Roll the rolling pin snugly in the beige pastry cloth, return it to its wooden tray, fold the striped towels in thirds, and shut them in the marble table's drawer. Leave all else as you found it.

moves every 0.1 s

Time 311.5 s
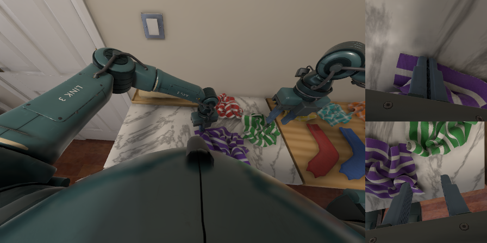C554 R583590315500600500599500490041e630525257 L522634334500600500597500525002e458544320 E506554

L497492500
L498489501
L498488500
L496486500
L494485501501501500500
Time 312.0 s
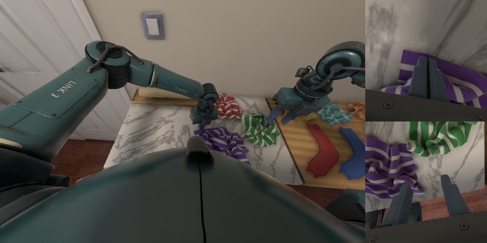C554 R583590315500600500599500490041e630525257 L521629334500600500597500525002e455540321 E506554

L490482502502503500500
L487479503502505500500
L483476504503506500500
L482475504503506500500
L481474504503506500500
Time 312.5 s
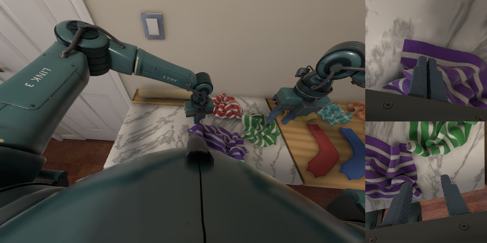C554 R583590315500600500599500490041e630525257 L514617336500600504599499517002e447531322 E506554

L481474504503506500500
L480474505503506500500
L480475505503506500500e479480496
L478476504503505500500e477478494
L477477504504505501500e476481493
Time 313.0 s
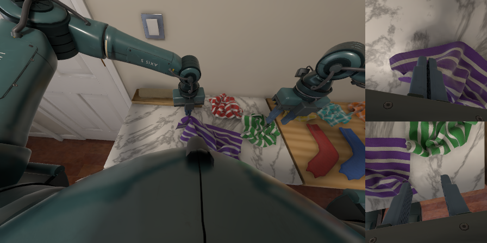C554 R583590315500600500599500490041e630525257 L503604338501599510600498506002e434521320 E506554

L475479505505505501500
L475479506505504501500
L474479505505504501500
L474479505505505500500
L474479505504505500500
